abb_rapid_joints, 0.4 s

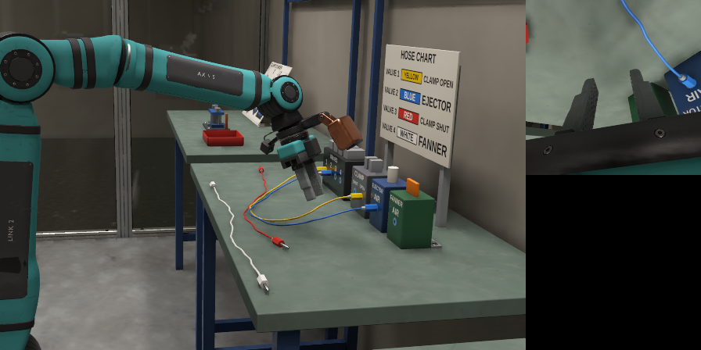R joints -36 0 102 -22 65 64, 628 316 98, 40 -14 -91, 34 94 1, 38. Camera 681 -1098 463, -12 97 -23, 99 12 3
MoveAbsJ [-35.9,-0.3,102.5,-22.5,64.6,63.5], vmax, fine, tool0;
g_MoveTo 37.6;

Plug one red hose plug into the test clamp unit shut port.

MoveAbsJ [-37.6,-3.7,108.7,-25.7,71.4,85.9], vmax, fine, tool0;
